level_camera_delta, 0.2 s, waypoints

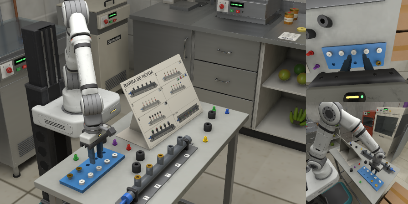R -216 910 1314, 0 100 0, -53 0 -85, 34. Camera 987, 0 46 89, 100 1 0

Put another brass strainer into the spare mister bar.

R452510501500500501500
